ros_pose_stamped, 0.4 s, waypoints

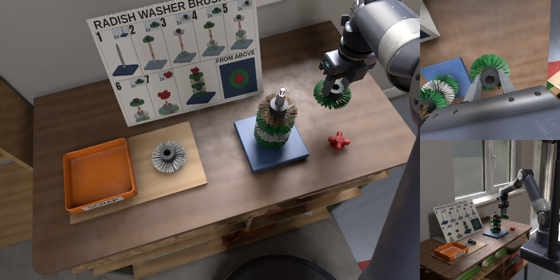R 597 -167 124, 0 0 -100, 16 -99 0, 39. Base. Camera 191 171 718, 47 -1 -88, -14 -99 -6
pose: {position: {x: 0.5971, y: -0.1667, z: 0.1240}, orientation: {x: 0.997, y: 0.082, z: 0.000, w: 0.001}}
gripper: {position: 0.0389}
base: {forward: 0.0000, left: 0.0000, turn_left: 0.000}

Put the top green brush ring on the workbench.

pose: {position: {x: 0.5988, y: -0.1690, z: 0.0480}, orientation: {x: 0.997, y: 0.081, z: 0.001, w: 0.003}}
gripper: {position: 0.0279}
base: {forward: 0.0001, left: 0.0010, turn_left: 0.000}
